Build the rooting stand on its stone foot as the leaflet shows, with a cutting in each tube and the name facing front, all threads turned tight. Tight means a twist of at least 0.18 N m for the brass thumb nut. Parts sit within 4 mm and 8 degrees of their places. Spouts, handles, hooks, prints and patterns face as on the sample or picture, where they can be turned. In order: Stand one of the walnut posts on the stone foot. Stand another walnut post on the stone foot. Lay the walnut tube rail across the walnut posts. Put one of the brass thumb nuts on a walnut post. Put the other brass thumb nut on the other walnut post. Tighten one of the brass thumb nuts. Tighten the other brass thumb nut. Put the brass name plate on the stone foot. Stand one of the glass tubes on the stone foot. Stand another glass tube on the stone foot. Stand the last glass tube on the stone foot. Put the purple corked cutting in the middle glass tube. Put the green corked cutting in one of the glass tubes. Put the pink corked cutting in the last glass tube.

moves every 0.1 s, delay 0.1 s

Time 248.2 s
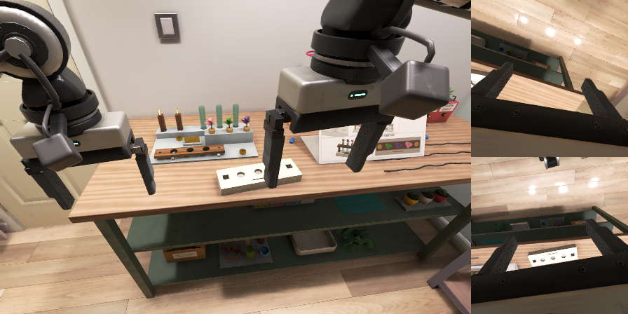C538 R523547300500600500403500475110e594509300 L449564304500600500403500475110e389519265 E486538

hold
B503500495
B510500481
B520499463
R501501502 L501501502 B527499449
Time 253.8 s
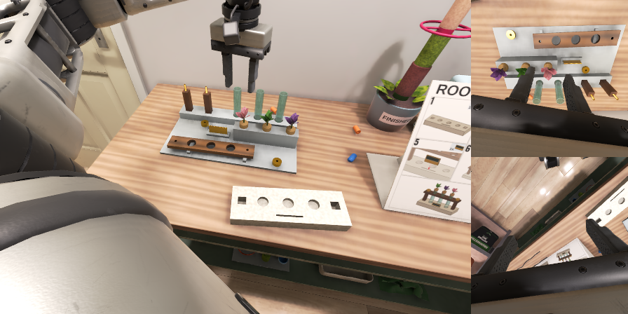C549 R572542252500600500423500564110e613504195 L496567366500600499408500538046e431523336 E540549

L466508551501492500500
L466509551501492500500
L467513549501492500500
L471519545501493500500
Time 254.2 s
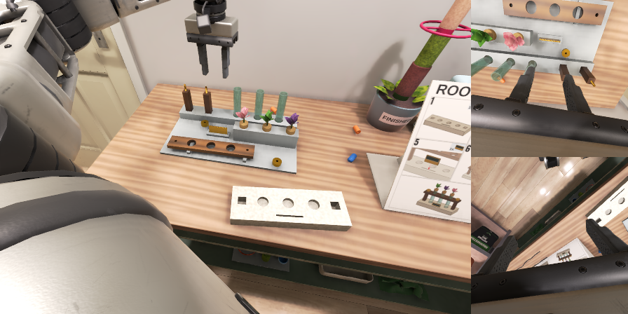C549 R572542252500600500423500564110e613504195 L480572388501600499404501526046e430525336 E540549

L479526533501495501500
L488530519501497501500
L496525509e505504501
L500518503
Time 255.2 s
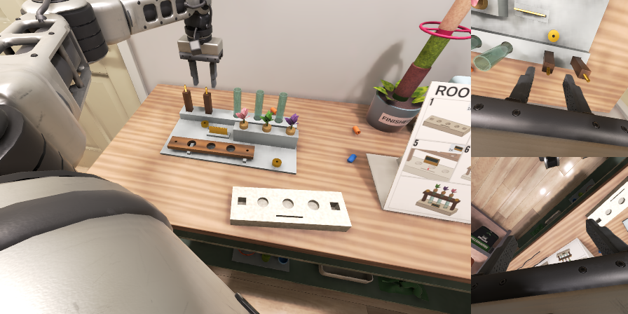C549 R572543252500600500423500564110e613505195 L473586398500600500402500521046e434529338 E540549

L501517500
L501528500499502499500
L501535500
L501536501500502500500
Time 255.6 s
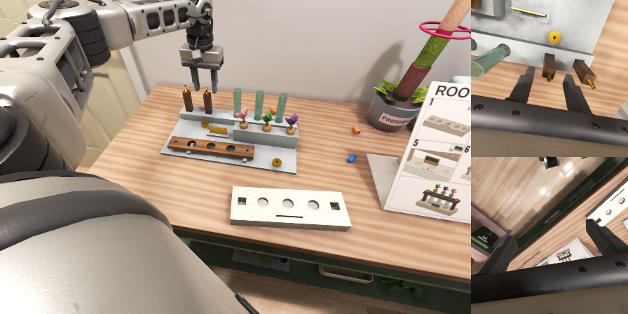C549 R572543252500600500423500564110e613505195 L474594398500600500403500523046e434532338 E540549

L501532500500502500500
L501524500500502500500
L500515500
L500507500
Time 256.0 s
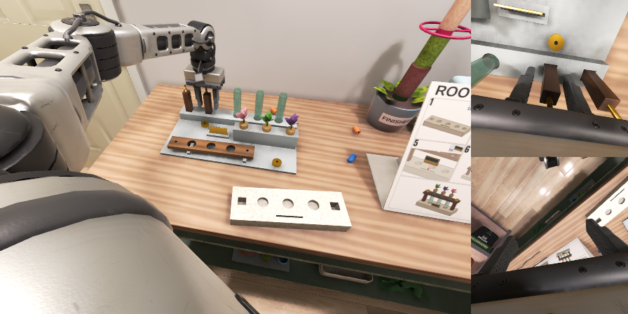C549 R572543252500600500423500564110e613505195 L474607398500600499403500525046e437537338 E540549

hold
hold
L500500500500500500464
hold
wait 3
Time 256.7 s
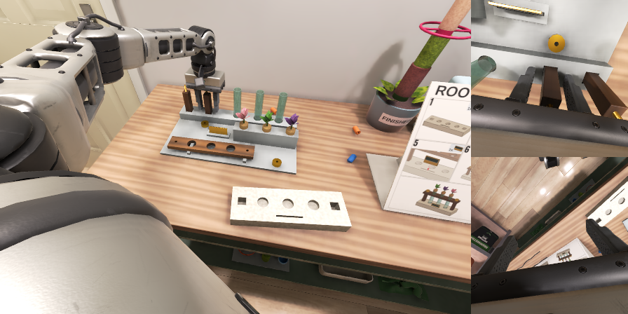C549 R572543252500600500423500564110e613505195 L474609398500600499403500526043e438538338 E540549

hold
L500500500
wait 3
L500491500
L500481500
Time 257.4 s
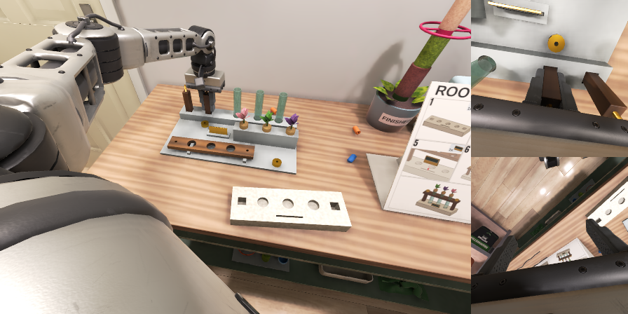C549 R572543252500600500423500564110e613505195 L474609398500600499403500525019e438538338 E540549

L500473500
L500468500
L500467500
L500466499
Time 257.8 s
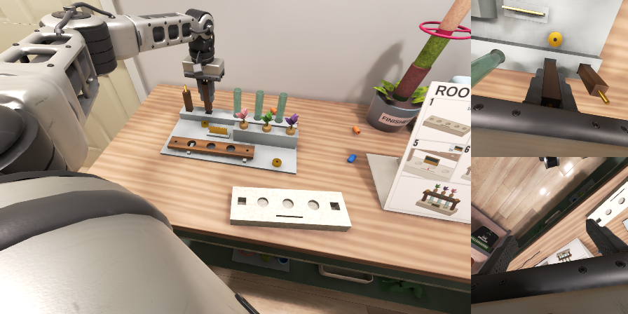C549 R572543252500600500423500564110e613505195 L474598398500600500403500525019e435534338 E540549

L502463495
L505460490500499500500
L511466477500498500500
L518475464500498500500
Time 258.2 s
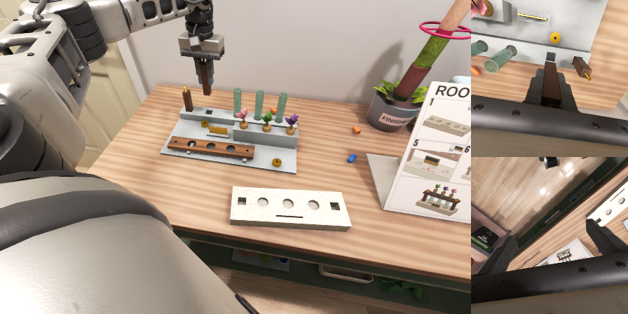C549 R572543252500600500423500564110e613505195 L476580395500600500403500524019e431527337 E540549

L526488455500497500500
L531499450499497500500e492497496
L535506450499497500500
L538508452499497500500
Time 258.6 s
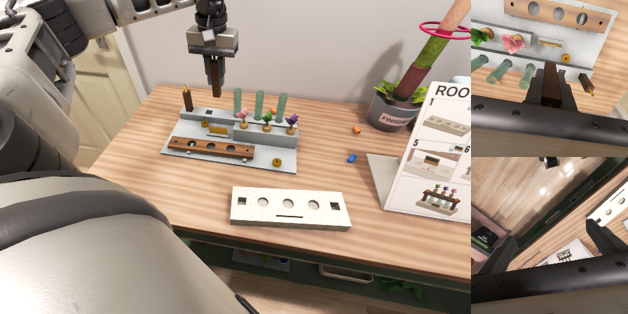C549 R572543252500600500423500564110e613505195 L488575375500600500402500520019e428526335 E540549

L540509453499497500500
L541508455499497499500
L543508457499497499500
L544508458e535499509
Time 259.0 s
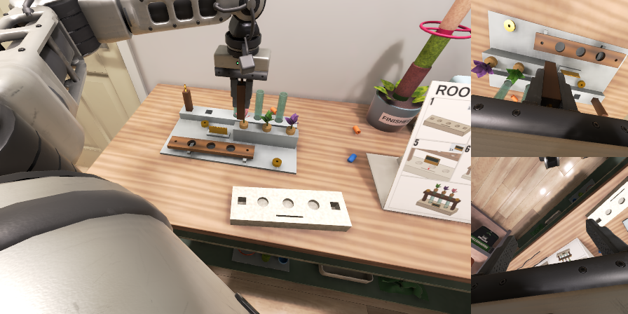C549 R572543252500600500423500564110e613505195 L503578357500600500401500516019e434527338 E540549

L544508458500498500500e539498507
L544509459500497500500e542500506
L544507460500497500500e545502503
L545507460500497499500e547502500
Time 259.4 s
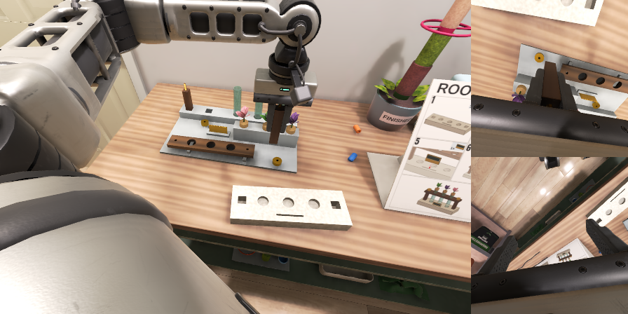C549 R572543252500600500423500564110e613504195 L523582338500600500401500513019e451527341 E540549

L545509461500497500500e549504496
L545509462500497499500e551505492
L543514462500497499500e549507488
L540518465500497499500
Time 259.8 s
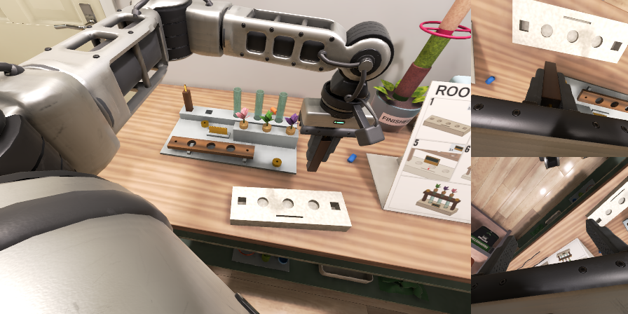C549 R572543252500600500423500564110e613505195 L546587319500600500400500508019e479529338 E540549

L529525476
L517529487500499500500
L507525494
L502517499
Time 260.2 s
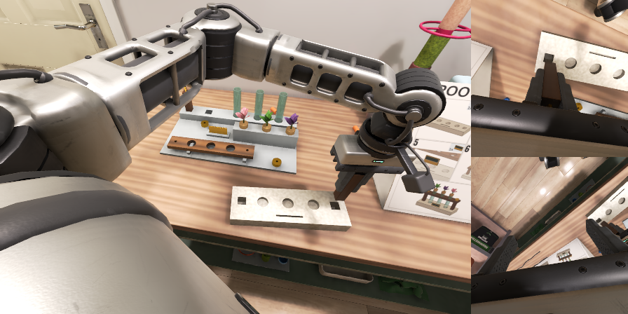C549 R572543252500600500423500564110e613504195 L557598309500600500400500505019e490535334 E540549

L500509501
hold
L499500500
hold
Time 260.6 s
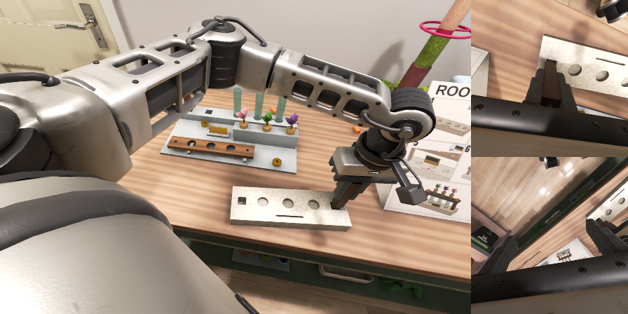C549 R572543252500600500423500564110e613505195 L557601309500600500400500505019e490536334 E540549

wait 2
L499501500499500500500
L499503499
L499506499
L500508499
